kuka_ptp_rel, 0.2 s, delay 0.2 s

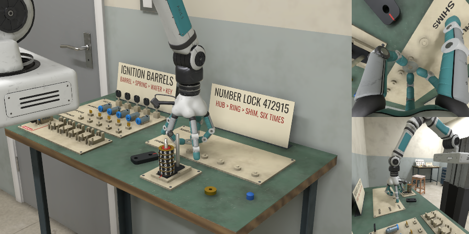R joints -10 58 95 0 27 21, 594 91 31, 0 0 -100, 98 -20 0, 29, tips 0 -23 132, 100 -33 139, 13 18 132, -13 18 132, -99 -32 140. Torso joints 869. Base. Camera -225 -894 593, 58 74 -35, 78 -62 -1

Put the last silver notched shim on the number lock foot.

PTP_REL {A1 0.60, A2 -6.63, A3 5.54, A4 -0.08, A5 0.95, A6 -4.35}
GRIP(14.6)
SET_index({index_x -5.5, index_y 1.4, index_z 2.9})
